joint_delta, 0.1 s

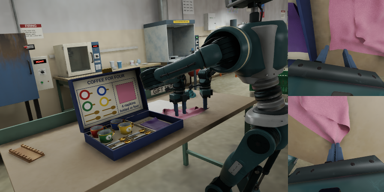R joints 76 31 -106 115 -112 75 46, 343 -87 29, 0 0 -100, 68 -73 1, 2. L joints 69 37 -92 112 -111 83 66, 375 117 44, -1 0 -100, -18 -98 0, 46. Torso joints 419. Base. Camera -370 1011 449, 74 -63 -24, -66 -74 -10

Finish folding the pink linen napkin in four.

R500500500500500500500499 L494496500497494498522500 B500500500
